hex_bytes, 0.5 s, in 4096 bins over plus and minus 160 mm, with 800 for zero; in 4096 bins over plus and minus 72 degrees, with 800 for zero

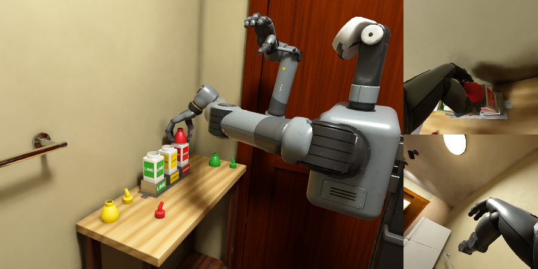R 177 -52 927, -47 32 -82, -27 -94 -21, 68, tips 17 4 124, 27 89 125, 6 89 125, -16 89 121. L -76 356 1146, 0 100 0, 100 0 -5, 49, tips 17 -14 123, 27 -80 125, 6 -81 125, -15 -74 121. Base. Camera 521, 1 28 96, 100 -4 0

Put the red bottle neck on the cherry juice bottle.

8008008008008008004848008008008008008008008008008008008007EF7F67F980A7FED25A47800800800800800800800800800800800800800800800
